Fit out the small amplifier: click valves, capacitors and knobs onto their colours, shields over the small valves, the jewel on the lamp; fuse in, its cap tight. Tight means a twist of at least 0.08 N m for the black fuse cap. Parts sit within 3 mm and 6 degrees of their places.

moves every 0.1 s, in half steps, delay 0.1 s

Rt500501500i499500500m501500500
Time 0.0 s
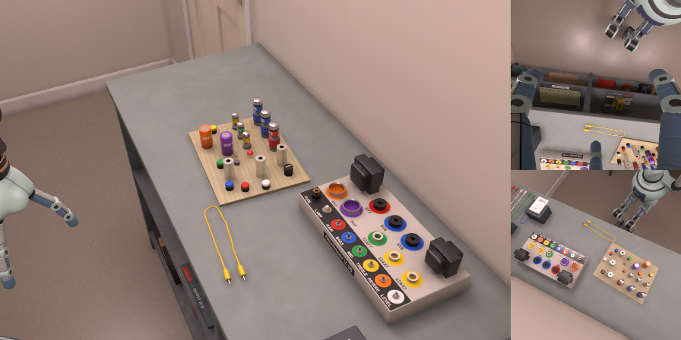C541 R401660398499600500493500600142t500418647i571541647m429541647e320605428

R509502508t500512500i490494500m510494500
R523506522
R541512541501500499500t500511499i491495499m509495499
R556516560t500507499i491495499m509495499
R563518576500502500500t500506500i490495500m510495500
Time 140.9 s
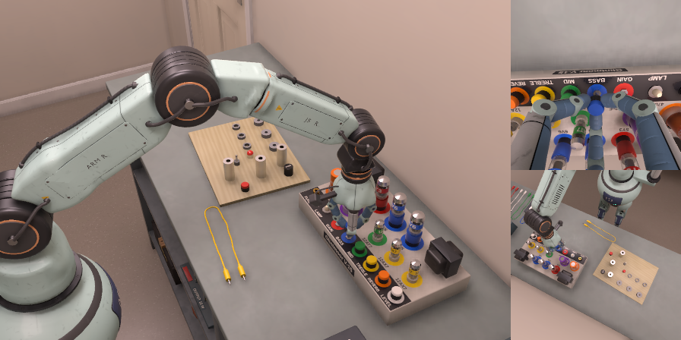C541 R545713452500600500512500599016t500484645i514508645m486508646e470610434

R499516504496500496500
R499520501t500509496i489493495
R500518500
R500518500
R500516500t500507497i491495496m508495496
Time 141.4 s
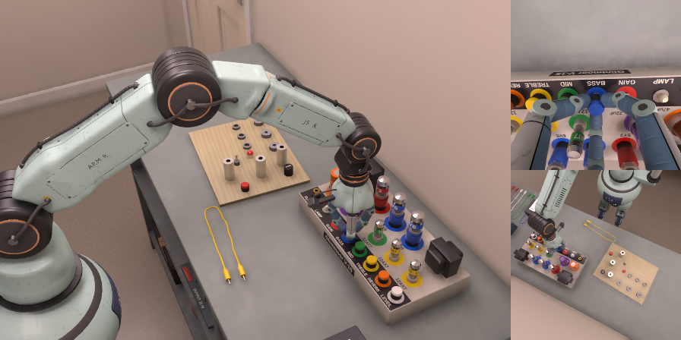C541 R545717452502600498512502599016t500484645i514507646m486508646e471611435

R500510500t500502499i497498499m503498499
Rt500499500i501501500m499500500
Rt500497500i503502500m497502500
Rt500496500i503502500m497502500
hold
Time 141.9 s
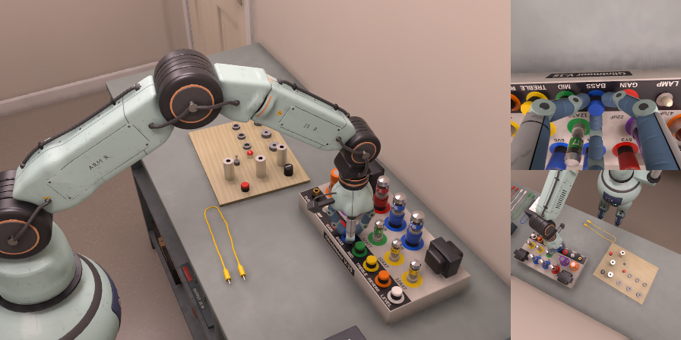C541 R545719452502600498512502599020t500482645i516508646m485509646e471612435

Ri502502500m497502500
Rt500498500i502502500
R500496500t500498501m497501500
R501476499m498501501
R501460499
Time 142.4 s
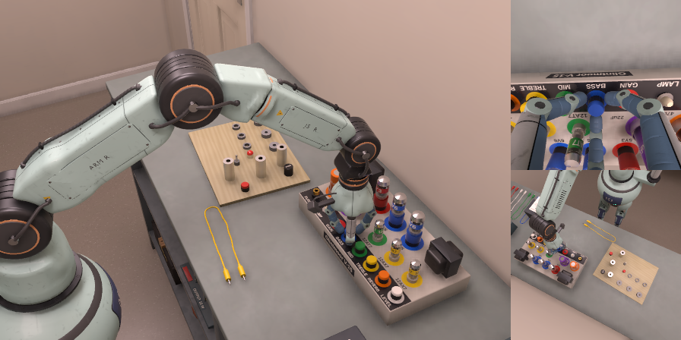C541 R545718452502600498511502599029t500478646i519511646m481511646e471612435

R500468500i501501500
hold
hold
Rt500505500i496497500m504497500
Rt500510500i491495500
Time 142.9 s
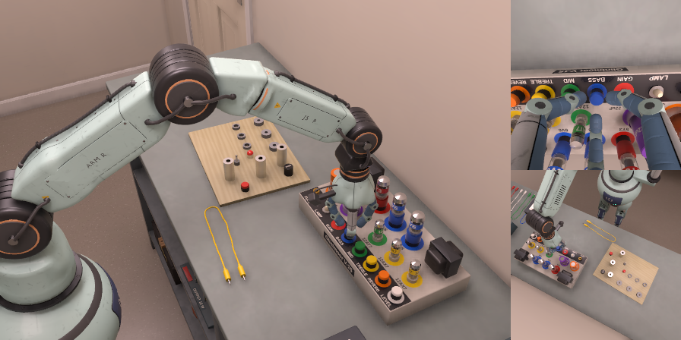C541 R545713452502600498512502599030t500477646i520512646m480512647e470609435

Rt500505500m505497500
Rt500505500i496498500m505498500
Ri498499500m505498500
Rt500503499i497498498m504498498
Rt500501500i500499500m501499499
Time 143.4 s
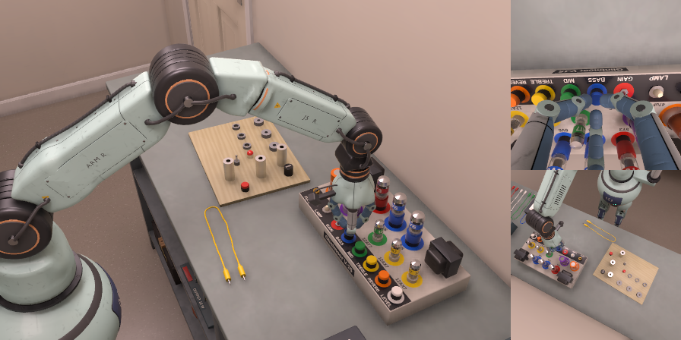C541 R545713452502600498512502599012t500486646i512507646m487508647e470609435

Rt500504498i495497497m505497497
Rt500507497i491495496m509494496
R500508500t500510495i488493493m513493493
R500516500t500497501i504503502m496502502
R501520499t500495502i505504503m495503503
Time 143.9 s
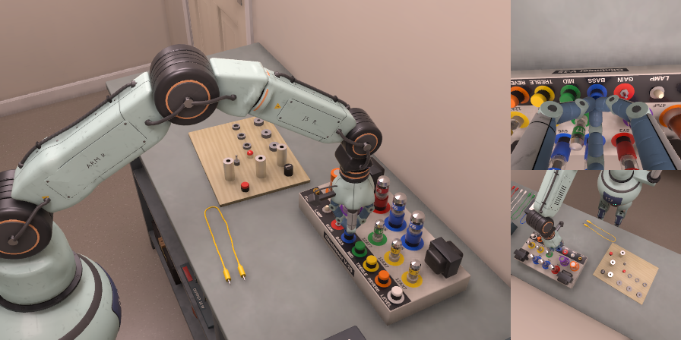C541 R545715452502600498512502599000t500491644i507503643m493504643e470610435

R501520499
R500524500500500500500
R500528500t500503499i499500501m501500501
R499530499t500504498m501500500
Ri498501501
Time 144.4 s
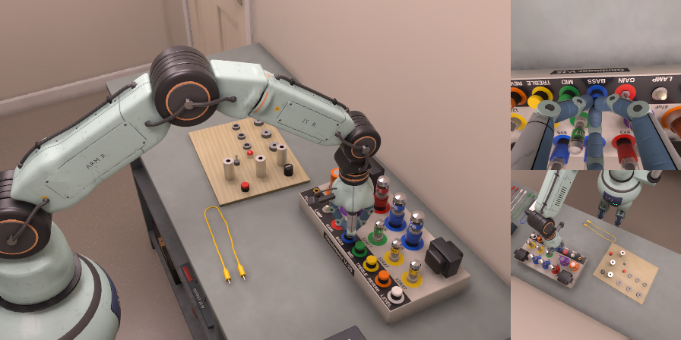C541 R545715453503600498511501599002t500488646i507502642m493503643e470610435

Rt500504498i498501500m502500500
Rt500505498i497500500m503500500
R499522499m504499500
R499510499t500502499i500502501m500501501
R497494500t500494501i507505504m493505504
R493488504499494501500t500485502i515510504m485509504
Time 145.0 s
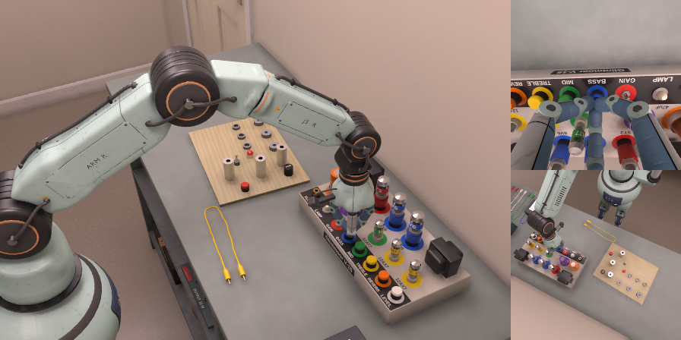C541 R545715452502600498512502599001t500490644i507503642m493503643e470610435

R486484511500486500500t500485502i515509503m485509503
R473486524500482500500
R463490534500480500500i505503501
R454494541501476501500
R448496544501474501500
